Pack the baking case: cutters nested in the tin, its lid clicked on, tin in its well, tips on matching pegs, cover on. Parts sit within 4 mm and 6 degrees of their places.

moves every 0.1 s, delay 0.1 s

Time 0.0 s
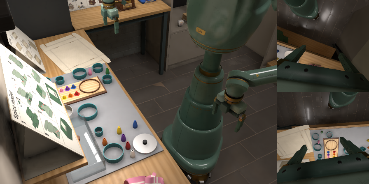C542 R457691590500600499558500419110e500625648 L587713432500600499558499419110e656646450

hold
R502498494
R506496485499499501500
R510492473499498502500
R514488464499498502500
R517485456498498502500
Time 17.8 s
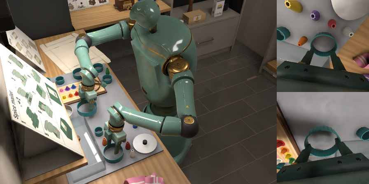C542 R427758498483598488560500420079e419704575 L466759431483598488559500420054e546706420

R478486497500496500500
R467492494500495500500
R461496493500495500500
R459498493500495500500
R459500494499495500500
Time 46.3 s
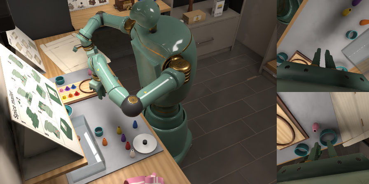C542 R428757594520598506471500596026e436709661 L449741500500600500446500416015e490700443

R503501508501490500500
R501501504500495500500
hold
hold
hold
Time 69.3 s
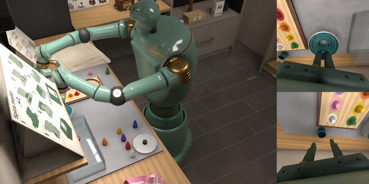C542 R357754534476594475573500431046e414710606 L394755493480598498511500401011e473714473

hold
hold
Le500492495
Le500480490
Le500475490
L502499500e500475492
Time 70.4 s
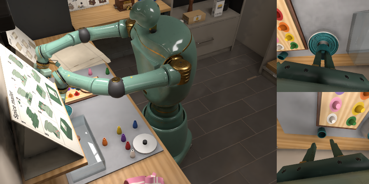C542 R357754535476594475573500432046e414710606 L394755493479598497511500401011e473696469

Le498476509
L501499499e499478510
L500499499500499500500e499479513
Re499496501 Le499480515
Le499483516
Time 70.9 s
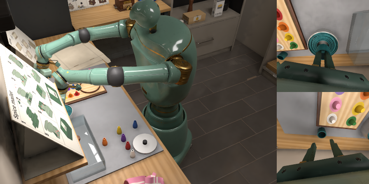C542 R357754534476594475573500432046e414710606 L394755493479598498512500401011e472683474

L501498500e500483518
Le500489513
hold
hold
hold
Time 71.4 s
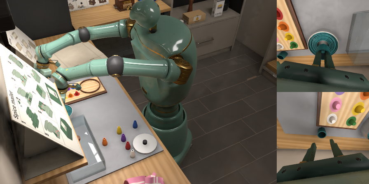C542 R357754535476594475573500432046e413709606 L394755493479598498512500401011e472677481

hold
L501503500
L500507499
L500510499
R501501500 L501511500
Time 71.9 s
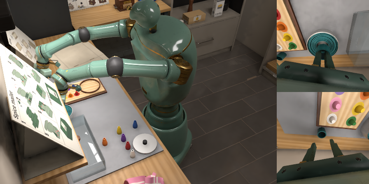C542 R357754534476594475573500432046e414709606 L394757492480598498512500401011e472678481

R501506500 L501513501e499512494
R502512501 L501515501e498515493
R502516500 L500517500e498516495
R500518500 L500519500e498515497
R499515500 L499513500e499511497
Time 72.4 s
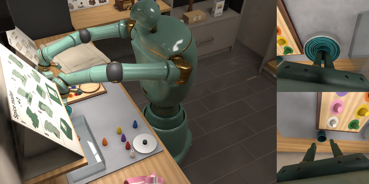C542 R357760535476594475573500432046e414712606 L394765492480598497512500401010e471684479

R501509501 L501506500e500507497
L501503500
hold
hold
R500500500500500500484 L501501500500500500496
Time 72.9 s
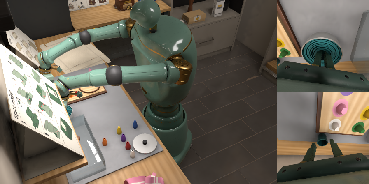C542 R357764535476594475573500432046e414714606 L394767492479598498512500401010e471687478

hold
hold
L500499501
L500498501
R501499500 L501495500
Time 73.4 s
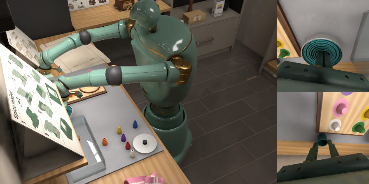C542 R357764535476594475573500432033e414714606 L394768492479598498512500401002e471687478

L501489500
L501480500e503494492
L502475501500502500500e504495488
R500496500 L507477504500508500500e507495482
R500491500 L514481507500515501538
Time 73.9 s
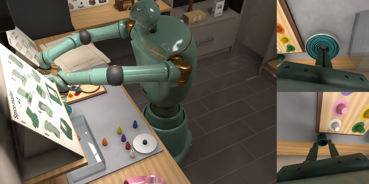C542 R357764535476594475573500432033e414714606 L394759493479598498509500400002e472685475

R501482500 L521484507500519501500
R503475498 L525485505500519501500
R511477488 L528488503500519500500
R521483475 L530491500501519500500
R529487464 L531493497501519500500
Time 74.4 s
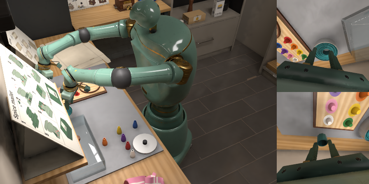C542 R360754531476594475573500432033e414710606 L406751495478597505475499403040e479678462

R534490459 L531495496501519500500
R535493457 L531496495501519500500
R535495457 L531497494501519500500
R536497456 L531498493501519500500
R535498457 L531498492501519500500
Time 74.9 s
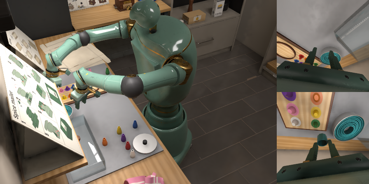C542 R379750509476594476573501431033e414707592 L422748493479597514443499418040e490676447

R531499463499500500500 L531499492501519500500e521503480
R525501470 L531500492501519500500
R518502479 L531500491501519499500
R512502487 L531500490501519499500
R506501494 L531501490501519500500
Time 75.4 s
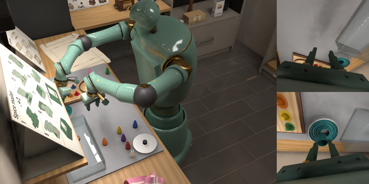C542 R393751491476594475573500431033e419707576 L440748487485596522416499446040e506680433

L530502490501519500500
L530502489501519499500
L530502489501519499500
L530502489501519500500
L530502488501518500500
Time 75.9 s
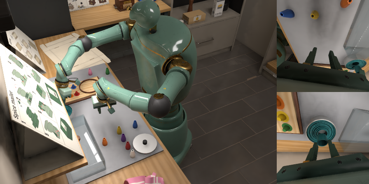C542 R393751491477594475573500431033e419707576 L455749482493596527403499476040e516684427

L529502487501518499500
L529502487501519499500e522504493
L529503486501519499500e522505494
L529503485501519499500e522504495
L528503485501519499500e522506495
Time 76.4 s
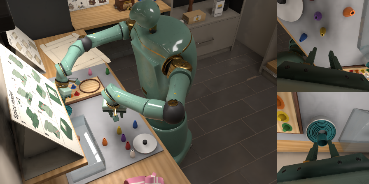C542 R393751491477594475573500431033e419707576 L471750474503596529401499511040e530688422

L527504485501519499500e521506496
L527504485501519499500
L528504484501519499500
L527505483501518499500
L526505482500518499500
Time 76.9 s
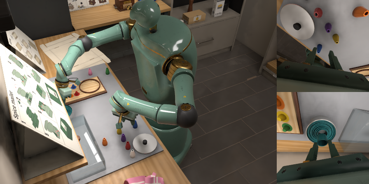C542 R393751491477594475573500432033e419707576 L486752466514595528411500546040e542691420

L525505481500519499500
L524505480501519499500
L523506479501519499500
L522507478500519499500
L518507480500518499500
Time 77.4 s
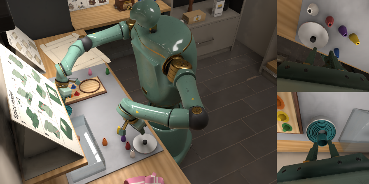C542 R393751491477594475573500431033e419707576 L499756454524594522433499574040e553694420

L513506483500518499500
L509504487500515499500
L505502491500510499500
L502501496500505500500
hold
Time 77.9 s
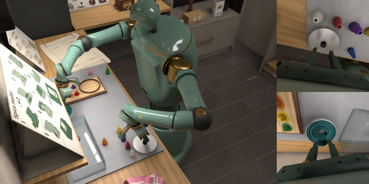C542 R393751491477594475573500431033e419707576 L504758447530594516455500589040e557696421

hold
hold
R501503499
R502508498 L501499500
R502512498
R501513500
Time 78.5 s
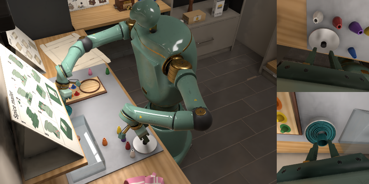C542 R393753490477594475573500431033e420708576 L504758447530594516455500589040e557696421

R500514502
R499514504 L500501501
R499510504 L501506501
R500507504 L501511501
L501515500
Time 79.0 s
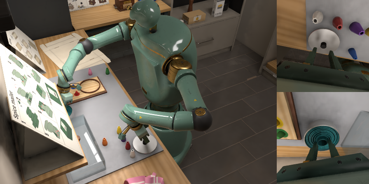C542 R393760492477594475573500431033e420712577 L504760447530594516455500589040e557696421

L501516500
R500500500 L501513500
R500501499 L500509501
R501501499 L500504501
hold
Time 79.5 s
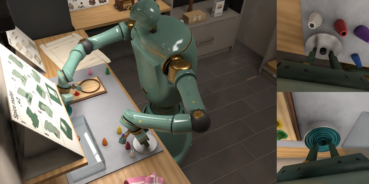C542 R393761491476594475573500431033e420713577 L505767447530594516455500589040e556699421

hold
R500499500500500500510 L500499500500501500460
R500499500500500500506
hold
L501500501
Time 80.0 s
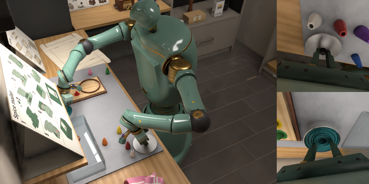C542 R393761491477594475573500431039e420713577 L504767447531594515456500590021e556699421

L501499501
R501497501 L501497501
R500494501 L500493500
R500490500 L500485500
R500486501500499499500 L500478501500498500500
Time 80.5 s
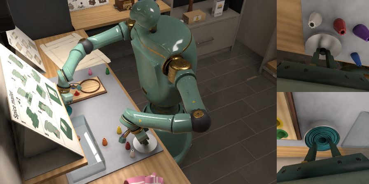C542 R393760492476594475573500431039e420712577 L505765447530594515456500590021e556698421

R501485509502495498500 L500478508500492500500
R500486520504490497500 L498481515500485499500
R497486532505488496500 L493483521500482499500
R496485541505488496500 L487483525500481500500e490490499
R496485546505488496500 L483485526500481500500
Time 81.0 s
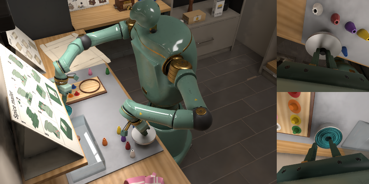C542 R392752502484596478582500443039e417708583 L502755454526594522436500577021e557696421

R496485547506488496500 L480487526500481500500
R496486548506487497500 L478491525500481500500
R496487548506487497500 L477493524500481500500
R495489549506488497500 L475493524500481500500
R495489550507488497500 L474494522500482501500
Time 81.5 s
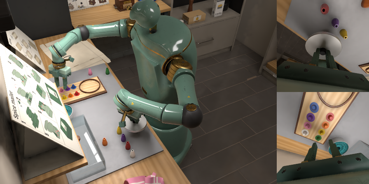C542 R390745527494599484593500463039e413704603 L490749468518594529413501550021e547691420

R495490550507488497500 L474496522500482501500
R495492548507488498500 L473497521500481501500
R495495544507487498500 L472498521501481501500e477492504
R496497537506488498500 L472498520501481501500
R498499526505490499500 L472499519500481500500
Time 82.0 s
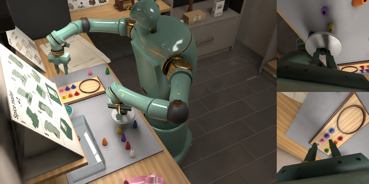C542 R387741552499600495599500486039e414701620 L475747479506594534401500517021e534687422

R499500516504493500500 L472499519500481500500
R499501508503496500500 L471500518500481501500
R500500503 L470500518500481501500
L470501518500481501500
L470501517499481501500
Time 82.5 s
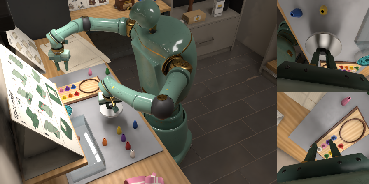C542 R386741558500600500600500495039e415700624 L458747491493594533403501477021e517683427

L470501516499481501500
L470501516500482501500
L470502515500482501500
L470502514500481501500
L469502514500481501500e475490521
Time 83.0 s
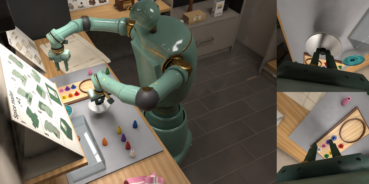C542 R386741558500600500600500495039e415700624 L443748498483594529415501448021e505681433

L469502514499481501500
L469502513499481501500
L469503512500481501500
L469502512500481501500
L469502511499481501500
